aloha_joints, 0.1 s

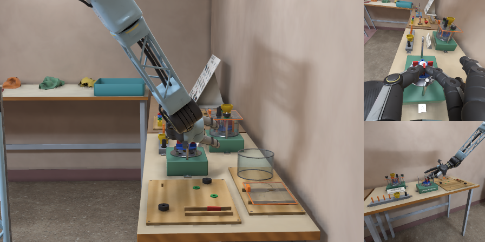R joints 80 102 37 92 2 39 -53, 520 -139 111, 33 84 -43, 94 -35 4, 0, tips 0 -12 176, 30 93 177, 0 10 178, -30 94 176. Torso joints 908. Camera 5 -1648 484, 31 93 -20, 95 -31 0
[1.402, 1.788, 0.638, 1.604, 0.037, 0.689, -0.931, 0.00, 0.000, -0.012, 0.176, 0.030, 0.093, 0.177, 0.000, 0.010, 0.178, -0.030, 0.094, 0.176, 0.908]

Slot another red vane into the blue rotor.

[1.399, 1.800, 0.636, 1.589, 0.036, 0.693, -0.935, 0.00, 0.000, 0.000, 0.171, 0.030, 0.094, 0.176, 0.000, -0.010, 0.168, -0.030, 0.094, 0.176, 0.908]
